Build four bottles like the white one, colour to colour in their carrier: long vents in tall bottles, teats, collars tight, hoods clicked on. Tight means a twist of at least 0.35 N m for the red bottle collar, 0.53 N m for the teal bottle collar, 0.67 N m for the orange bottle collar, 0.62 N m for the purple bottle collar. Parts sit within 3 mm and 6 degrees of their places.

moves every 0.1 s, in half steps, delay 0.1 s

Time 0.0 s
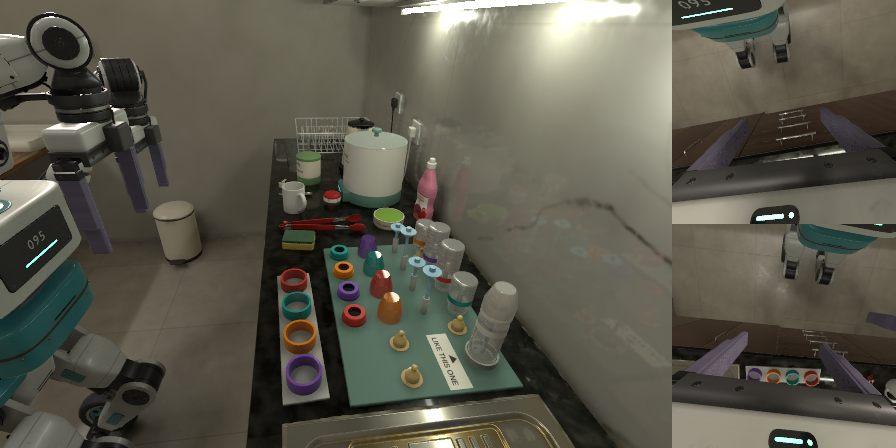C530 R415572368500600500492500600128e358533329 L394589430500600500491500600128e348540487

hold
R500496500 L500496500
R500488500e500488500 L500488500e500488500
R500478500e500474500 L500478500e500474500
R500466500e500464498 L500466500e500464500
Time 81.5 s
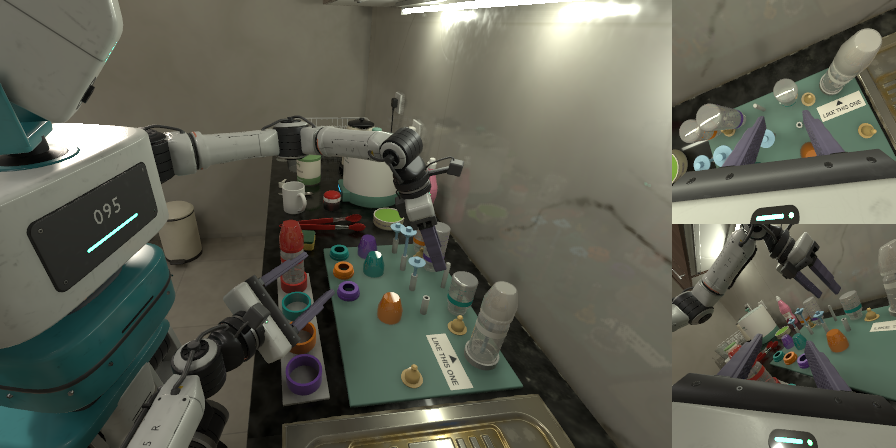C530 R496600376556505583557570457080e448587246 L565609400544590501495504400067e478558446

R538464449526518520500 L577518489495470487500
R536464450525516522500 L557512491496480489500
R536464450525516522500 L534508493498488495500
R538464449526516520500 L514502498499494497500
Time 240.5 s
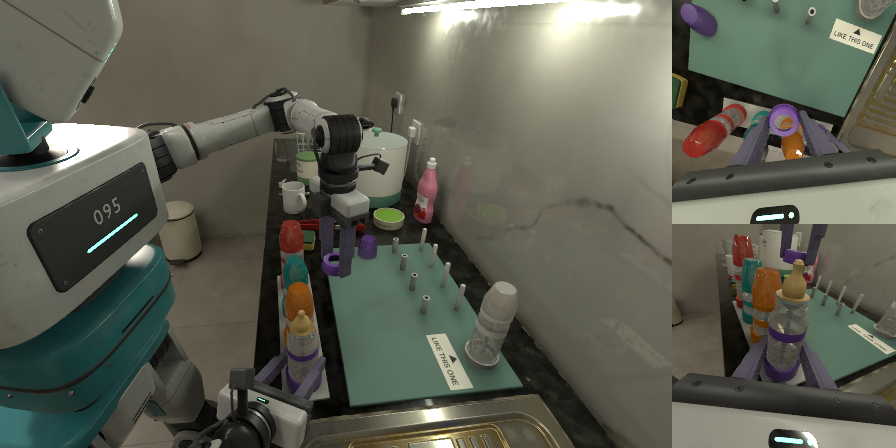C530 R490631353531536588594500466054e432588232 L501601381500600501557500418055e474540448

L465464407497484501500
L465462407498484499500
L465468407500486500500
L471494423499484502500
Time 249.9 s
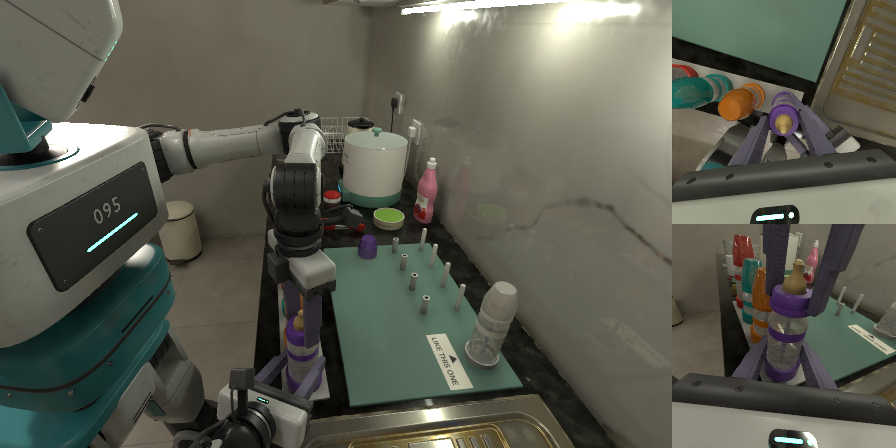C530 R490631353531535588594500466054e431588232 L489611350500600500554500416055e484548425

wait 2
L500504500500510500500
L500504500500544500500
L500502500500578500500
L500502500499592502500
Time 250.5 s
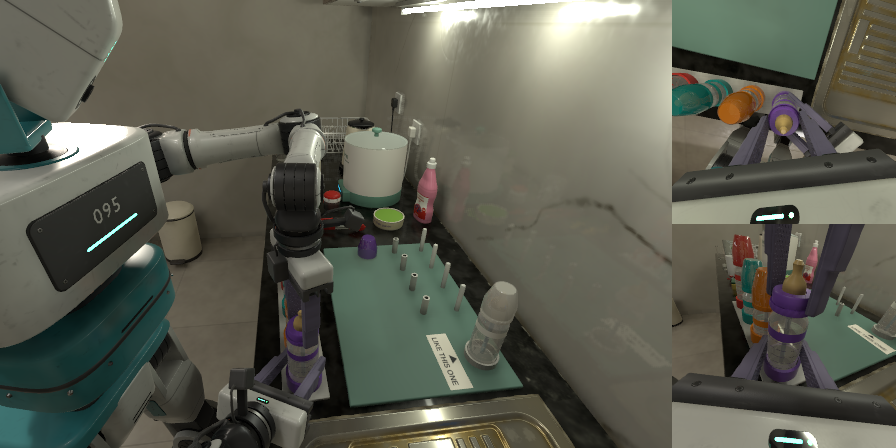C530 R490631353531535588594500466054e431588232 L489611350500600501535500406055e484548425

L500502500499594502500
L500504500500594500500
L500504500500594500500
L500504500500594500500
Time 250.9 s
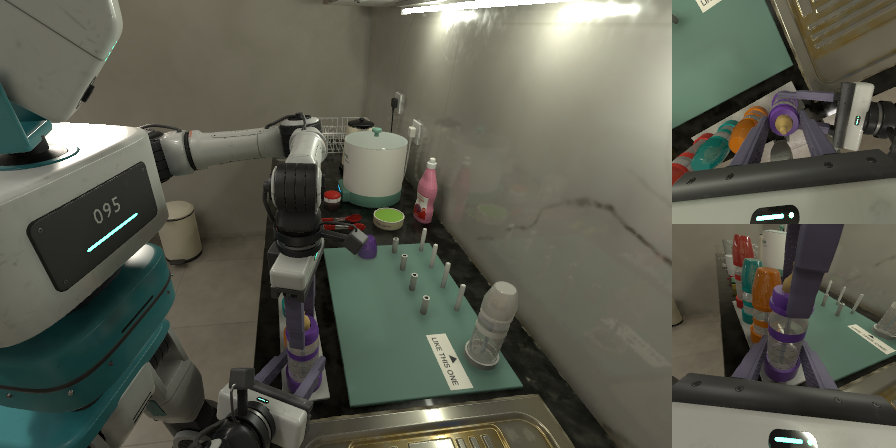C530 R490631353531535588594500466054e431588232 L489611350500600500465500406055e484550425

L500502500500594500500
L500504500500594500500
L500504500500594500500
L499504502502594501500
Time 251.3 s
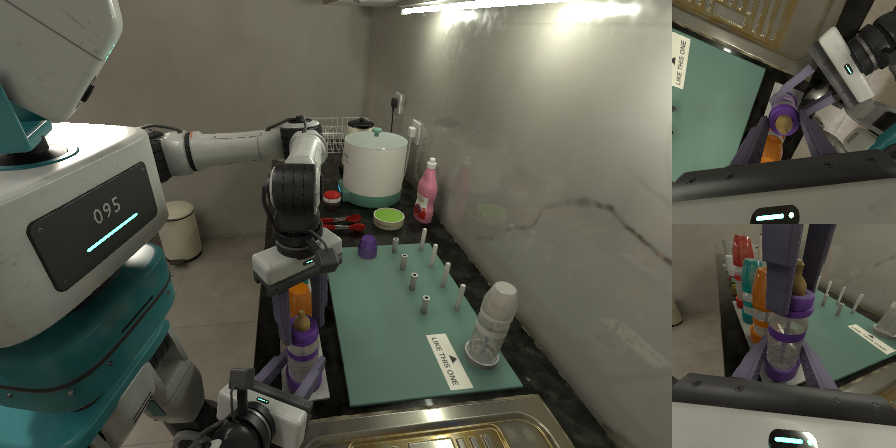C530 R490631353531535588594500466054e431588232 L489611350501600500412501452055e484552425

L501504503502594501500
L502502501502594501500
L502504501500594500500
L500504500500594500500
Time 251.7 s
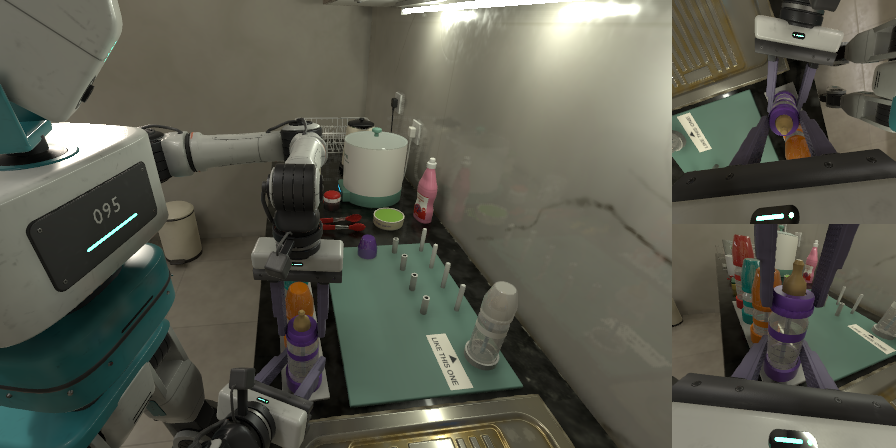C530 R490631353531536588594500466054e431588232 L489611350501600500402501521055e484553425

L501502503502592501500
L502502501502592501500
L502502501502594501500
L501504503502594501500
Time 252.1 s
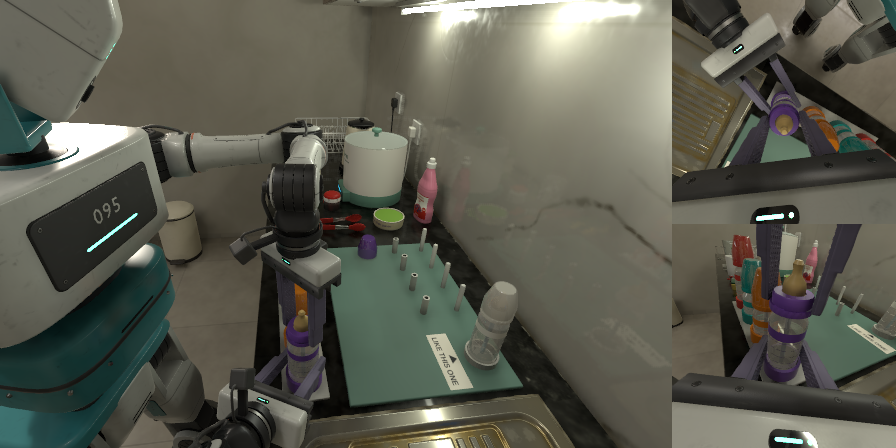C530 R490631353531535588594501466054e431588232 L489611350501600500439501579055e484554425

L501504503502594501500
L502504501502594501500
L502504501502594501500
L502504501503594499500
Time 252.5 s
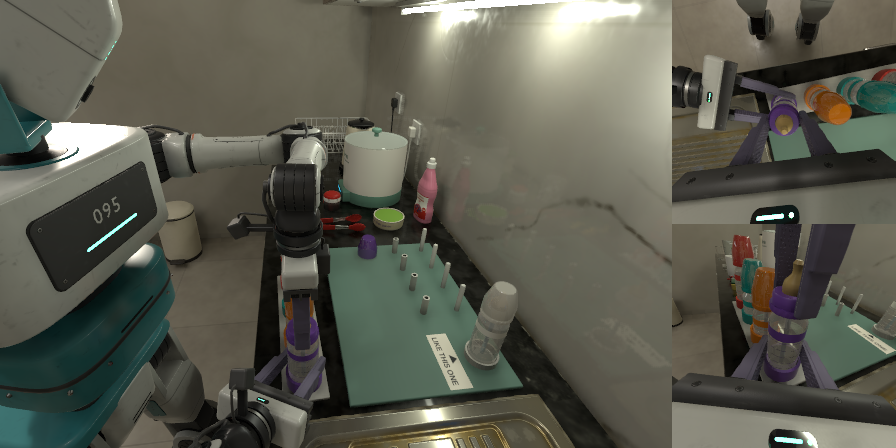C530 R490631353531535588594500466054e431588232 L489611350500600499506501600055e484555425

L502502501501592498500
L502504501501578498500
L502504501501560498500
L502504501503544499500
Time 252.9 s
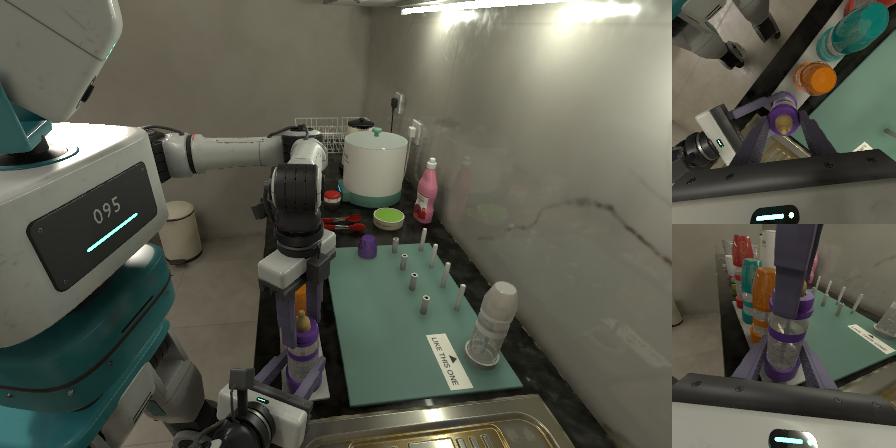C530 R490631353531535588594500466054e431588232 L489611350500600499563501577055e484556425

L502502501503532499500
L502502501501522498500
hold
hold
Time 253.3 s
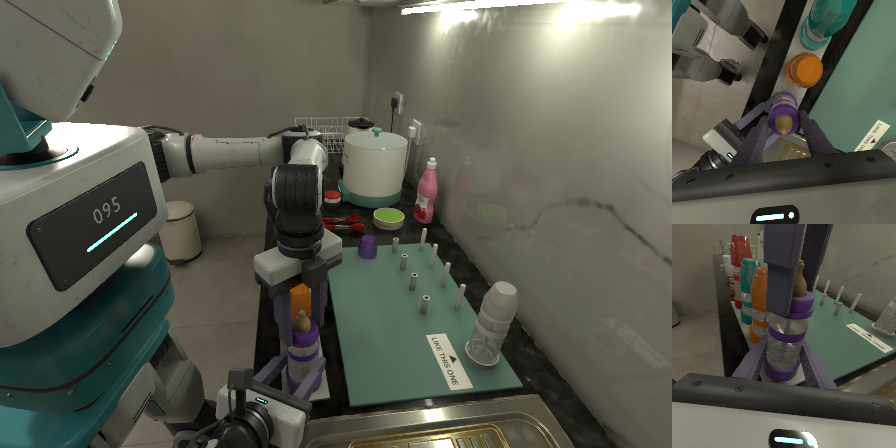C530 R490631353533535588594500465054e432587232 L489611350500600499576501565055e484556425

L502498501503518499500
L500498500503530499500
L499498502501526498500
hold
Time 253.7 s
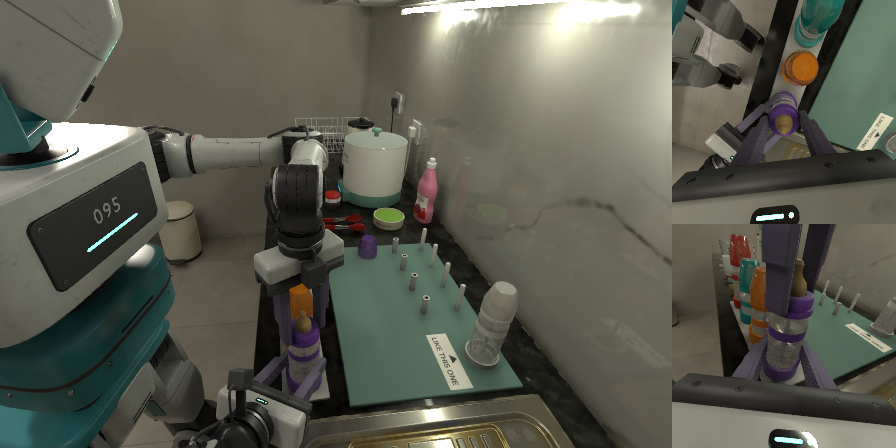C530 R491631353534535587593500464054e432586231 L489611350500600500582500557055e484556425

hold
hold
L499498502503506499500
L499498502503502499510
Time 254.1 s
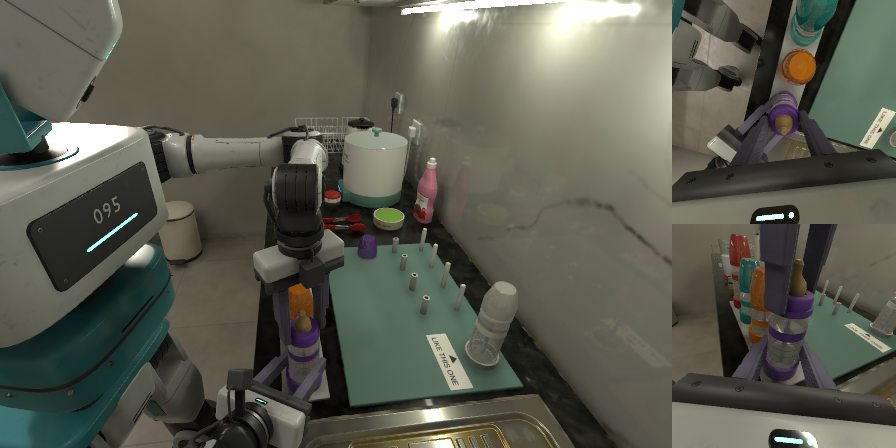C530 R491631353534535587593500464053e432586231 L489611350500600499583501556055e484556425

L499498502503500499500
hold
hold
L500496500
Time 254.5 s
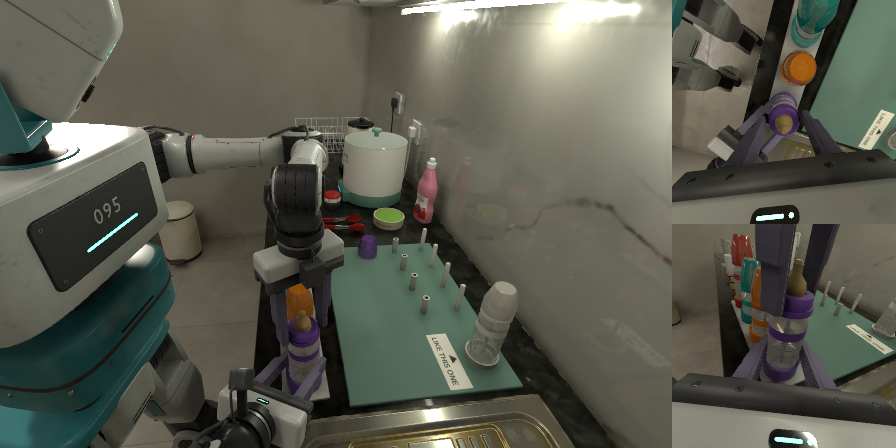C530 R491631353532536588594500466053e432587232 L489611350500600500582500557065e485556424

L500484500500502500500
L500466500500500500500
L500438500500490500500e496446498
L503418508500482500500e492430503
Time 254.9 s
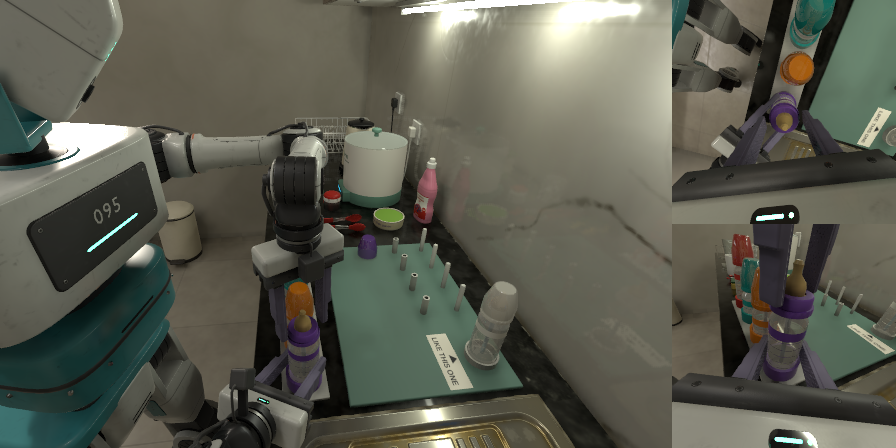C530 R491631353532536588594500466053e432587232 L489606350500600500582500557065e484550424

L514432537500474500500e485440533
L524464568499470502500e478460563
L531496586499472502500e475488579
L532516594500474500500
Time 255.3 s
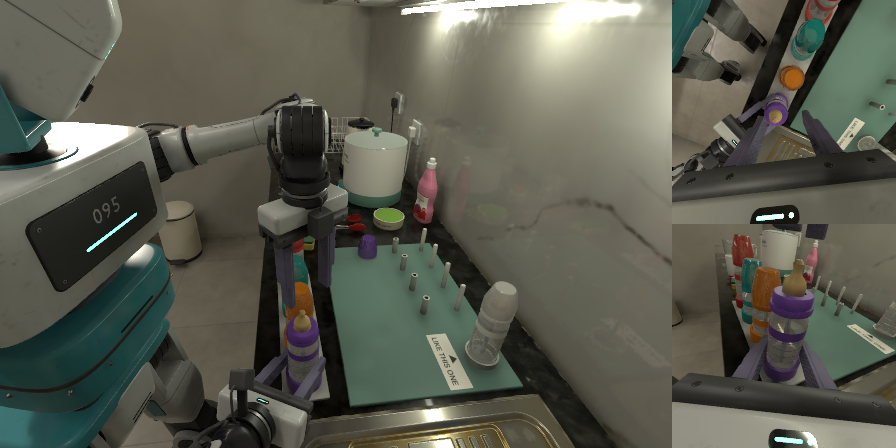C530 R490631353531536588594500466053e432587232 L493594360500600500569500572065e480541436

L533524596500474500500
L535526597500476500503
L535526597502476501500
L535524597502476501500
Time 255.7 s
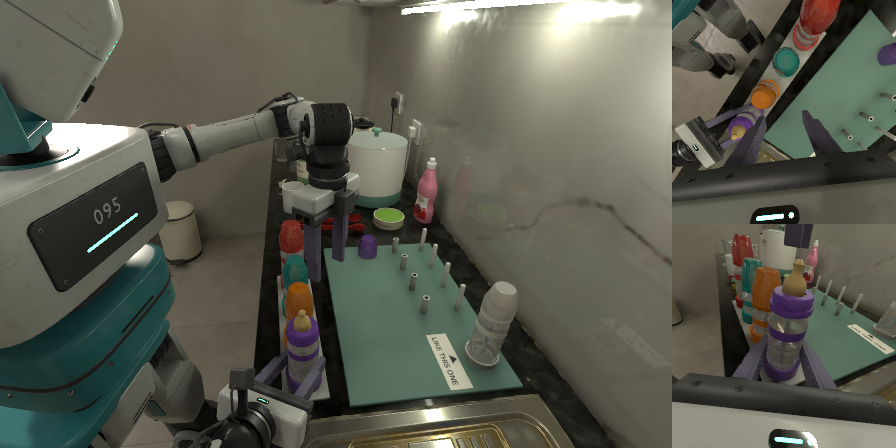C530 R490631353531536588594500466053e431587232 L501599382500600499554501584065e473546453

L534524594502476501500
L535524597501474498500e462512551
L535524597501474498500e458506549
L533524596500476500500
